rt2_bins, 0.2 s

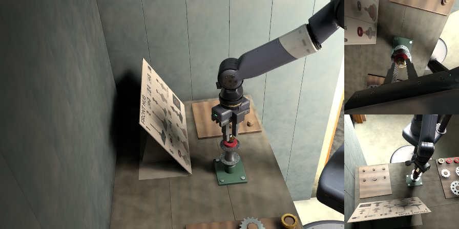R 429 231 970, -1 0 -100, -25 -97 0, 25. Camera -61 926 1727, 58 -54 -62, -73 -68 -9

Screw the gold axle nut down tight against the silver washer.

0 128 128 127 129 127 129 226
